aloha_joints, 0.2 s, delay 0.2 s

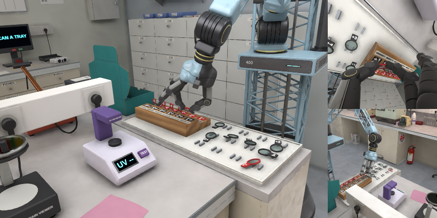R joints -25 40 -27 100 -5 45 71, 732 -34 117, -2 -36 -93, 45 -84 31, 13, tips 0 -19 175, 30 99 174, 0 17 177, -30 96 175. Torso joints 596. Camera 1427 468 430, -70 -62 -35, -65 76 -5
[-0.438, 0.706, -0.471, 1.745, -0.091, 0.794, 1.236, 0.09, 0.000, -0.019, 0.175, 0.030, 0.099, 0.174, 0.000, 0.017, 0.177, -0.030, 0.096, 0.175, 0.596]

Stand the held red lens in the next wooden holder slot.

[-0.567, 0.554, -0.624, 2.119, -0.060, 0.209, 1.466, 0.00, 0.000, -0.012, 0.173, 0.030, 0.096, 0.176, 0.000, 0.007, 0.174, -0.030, 0.095, 0.176, 0.597]
